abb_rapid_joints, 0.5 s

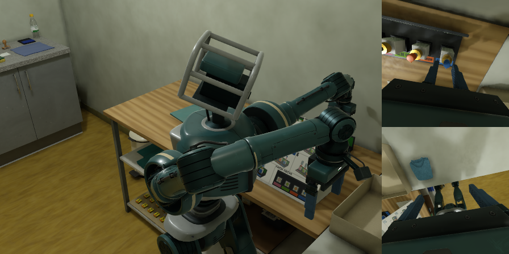R joints 134 18 -102 84 -49 98 -116, 414 -49 446, 0 0 -100, 0 -100 0, 110. L joints -47 114 -85 54 -132 -66 -22, 46 794 153, -1 2 -100, 100 -4 -1, 32. Torso joints 440. Base. Camera 730 -750 1073, -64 58 -50, 69 72 -4
T_ROB_R: MoveAbsJ [134.2,18.3,-102.4,83.8,-48.9,97.5,-116.4], vmax, fine, tool0;
T_ROB_R: g_MoveTo 110.0;
T_ROB_L: MoveAbsJ [-47.4,113.9,-84.7,54.1,-132.5,-65.6,-22.4], vmax, fine, tool0;
T_ROB_L: g_MoveTo 32.0;
Set_torso [440.2];
Set_base [0.0,0.0,0.0];

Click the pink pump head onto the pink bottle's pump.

T_ROB_R: MoveAbsJ [134.1,18.2,-102.4,83.7,-48.9,97.5,-116.4], vmax, fine, tool0;
T_ROB_L: MoveAbsJ [-32.2,116.9,-103.6,71.2,-120.4,-56.7,-54.4], vmax, fine, tool0;
